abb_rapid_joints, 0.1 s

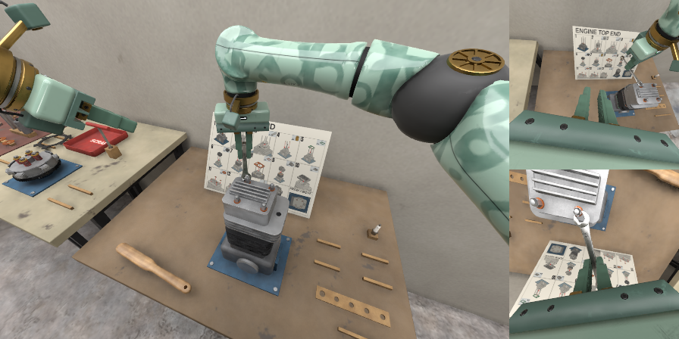R joints 117 -1 -100 60 143 -108 90, 563 26 287, 2 0 -100, -7 100 -1, 10. L joints 100 70 -58 125 -115 88 -2, 492 236 405, 58 -40 -70, -57 -82 0, 15. Torso joints 266. Base. Head 0 41. Camera 181 0 569, 75 0 -66, 0 -100 0
T_ROB_R: MoveAbsJ [117.1,-1.2,-100.1,59.6,142.9,-108.3,89.8], vmax, fine, tool0;
T_ROB_R: g_MoveTo 9.9;
T_ROB_L: MoveAbsJ [99.9,69.9,-57.6,125.2,-114.8,88.0,-2.2], vmax, fine, tool0;
T_ROB_L: g_MoveTo 15.2;
Set_torso [266.4];
Set_base [0.0,0.0,0.0];
Set_head [0.1,41.4];

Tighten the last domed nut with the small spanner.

T_ROB_R: MoveAbsJ [117.7,-0.1,-100.9,61.0,143.5,-107.7,93.2], vmax, fine, tool0;
T_ROB_R: g_MoveTo 0.2;
T_ROB_L: MoveAbsJ [99.9,69.9,-57.6,125.3,-114.7,88.0,-2.2], vmax, fine, tool0;
